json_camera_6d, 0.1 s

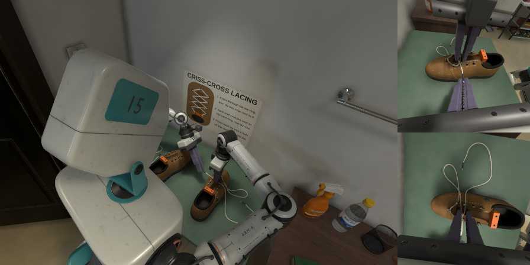R 84 211 983, -9 72 69, -55 54 -64, 12. L 9 174 1017, 35 93 14, -50 31 -81, 4. Base. Camera 924, 9 -72 -68
{"right": {"position": [0.084, 0.211, 0.983], "rotation": [0.831, 0.437, -0.344, -0.548, 0.539, -0.640], "gripper": 0.012}, "left": {"position": [0.009, 0.174, 1.017], "rotation": [0.794, -0.214, -0.569, -0.498, 0.309, -0.811], "gripper": 0.004}, "base": [0.000, 0.000, 0.000]}

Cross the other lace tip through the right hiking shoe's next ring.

{"right": {"position": [0.104, 0.207, 0.962], "rotation": [0.825, 0.472, -0.310, -0.548, 0.538, -0.640], "gripper": 0.012}, "left": {"position": [0.003, 0.138, 0.990], "rotation": [0.781, -0.223, -0.583, -0.510, 0.308, -0.803], "gripper": 0.000}, "base": [0.000, 0.000, 0.000]}
